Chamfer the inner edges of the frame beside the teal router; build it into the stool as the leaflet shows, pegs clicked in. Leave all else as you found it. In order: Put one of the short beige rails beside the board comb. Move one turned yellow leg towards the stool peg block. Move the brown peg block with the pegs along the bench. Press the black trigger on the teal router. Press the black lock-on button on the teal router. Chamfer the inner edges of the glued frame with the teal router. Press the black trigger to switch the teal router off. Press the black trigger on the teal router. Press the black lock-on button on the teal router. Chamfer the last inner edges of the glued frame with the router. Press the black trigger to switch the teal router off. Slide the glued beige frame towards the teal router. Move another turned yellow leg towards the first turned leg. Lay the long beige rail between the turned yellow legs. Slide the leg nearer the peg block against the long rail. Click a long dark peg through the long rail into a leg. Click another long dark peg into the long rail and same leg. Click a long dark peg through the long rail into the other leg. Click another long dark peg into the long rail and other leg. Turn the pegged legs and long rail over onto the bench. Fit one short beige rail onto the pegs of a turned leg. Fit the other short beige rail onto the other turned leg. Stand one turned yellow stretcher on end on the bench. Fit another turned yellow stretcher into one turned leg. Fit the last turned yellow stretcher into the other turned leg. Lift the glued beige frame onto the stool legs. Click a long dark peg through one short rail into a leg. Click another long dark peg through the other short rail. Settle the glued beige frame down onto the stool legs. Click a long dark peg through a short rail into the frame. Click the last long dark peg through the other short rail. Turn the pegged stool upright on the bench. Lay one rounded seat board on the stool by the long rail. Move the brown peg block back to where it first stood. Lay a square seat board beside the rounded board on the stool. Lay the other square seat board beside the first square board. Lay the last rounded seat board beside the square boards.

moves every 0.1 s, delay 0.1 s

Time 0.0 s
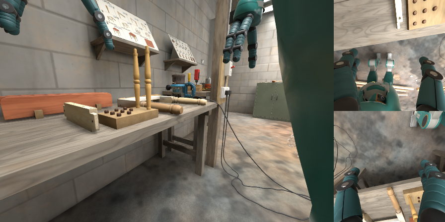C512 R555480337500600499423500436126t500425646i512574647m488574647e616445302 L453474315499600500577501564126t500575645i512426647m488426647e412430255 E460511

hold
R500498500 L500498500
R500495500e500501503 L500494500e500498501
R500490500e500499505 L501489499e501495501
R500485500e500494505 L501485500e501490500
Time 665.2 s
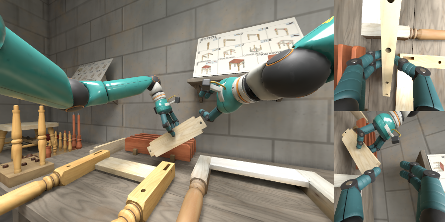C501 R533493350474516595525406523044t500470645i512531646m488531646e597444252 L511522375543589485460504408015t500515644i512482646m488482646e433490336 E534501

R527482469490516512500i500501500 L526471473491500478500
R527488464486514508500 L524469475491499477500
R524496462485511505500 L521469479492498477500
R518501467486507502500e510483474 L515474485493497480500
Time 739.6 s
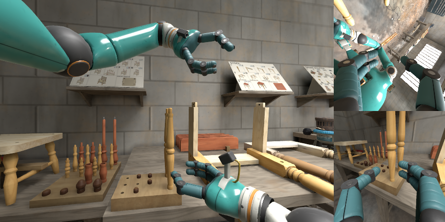C500 R515540333439500580580500561039t500471645i512527647m488528647e588553223 L535465326565557450566425500048t500533645i512468646m488468646e450469311 E505500

R490501518500500501500
R490500516
R492500512
R493500510
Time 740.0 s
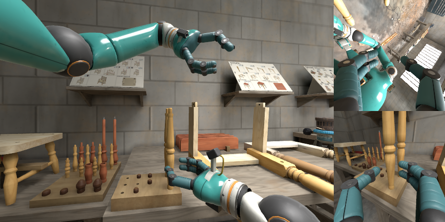C500 R511540340439499580580501561039t500471645i512527647m488528647e585553230 L535465326565557450566425500048t500533645i512468646m488468646e450469311 E505500

R493500509
R495500507
R496499505
R498500503
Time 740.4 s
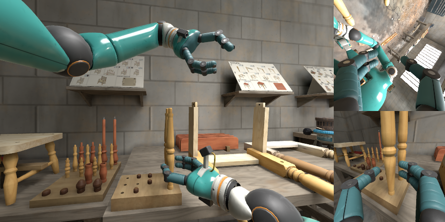C500 R508540344439499580580501561039t500471645i512527647m488528647e582553234 L535465326565557450566425500048t500533645i512468646m488468646e450469311 E505500

hold
hold
Rt500504500i500495500m500495500
Rt500505500i500494500m500494500
Rt500505500i500494500
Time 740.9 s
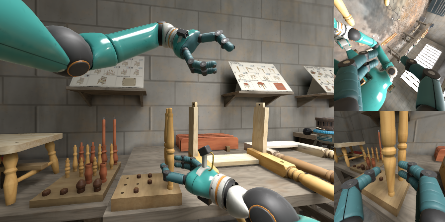C500 R508540344439499580580501561036t500473645i512525647m488526647e581553235 L535465326565557450566425500048t500533645i512468646m488468646e450469311 E505500

Rt500505500i500494500m500494500
Rt500505500i500494500m500494500
Rt500505500i500494500m500494500
Rt500505500i500494500m500494500
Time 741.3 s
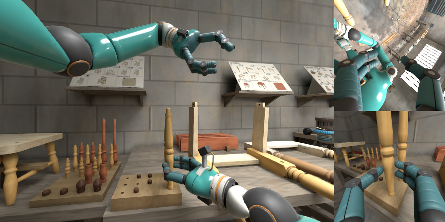C500 R508540344440499580580501561023t500479645i512519647m488519647e581553235 L535465326565557450566425500048t500533645i512468646m488468646e450469311 E505500

Rt500501499i500498499m500499499
Rt500504498i500496498m500497498
Rt500508497i500494497m500495497
Rt500510497i500493498m500493498
